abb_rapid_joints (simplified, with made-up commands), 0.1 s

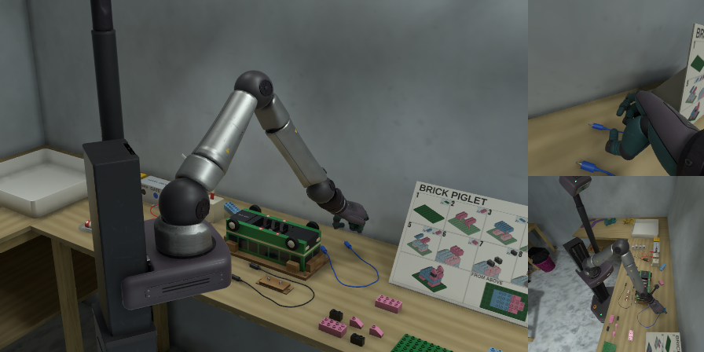R joints -33 54 -21 99 -25 -18 76, 632 197 90, 14 40 -91, 97 -25 4, 15, tips 17 26 107, 17 68 108, 6 43 74, -10 40 66, -21 40 60. Torso joints 761. Base. Camera -298 -1248 943, 38 85 -37, 91 -41 0
MoveAbsJ [-32.9,54.2,-21.3,98.7,-24.9,-18.3,76.5], v10, fine, tool0;
g_MoveTo 14.6;
Set_thumb [16.7,26.0,106.5];
Set_index [17.3,68.0,108.1];
Set_middle [6.4,43.2,74.3];
Set_ring [-9.6,40.1,66.0];
Set_little [-21.0,39.5,59.6];
Set_torso [760.6];
Set_base [0.0,0.0,0.0];

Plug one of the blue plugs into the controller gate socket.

MoveAbsJ [-22.4,60.0,-11.8,90.4,-37.5,-18.9,77.9], v500, fine, tool0;
g_MoveTo 14.8;
Set_middle [6.5,43.2,74.4];
Set_ring [-9.7,40.1,65.6];
Set_little [-20.8,39.5,59.7];
Set_base [-0.1,0.0,0.0];
